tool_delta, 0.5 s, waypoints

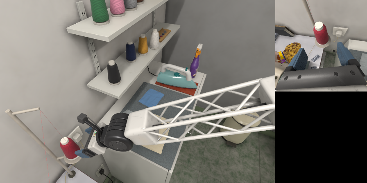R -219 533 279, -80 58 13, 16 0 99, 81. Camera 825, -3 69 72, 100 4 0

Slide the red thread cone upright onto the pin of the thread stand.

R499500496500500500500
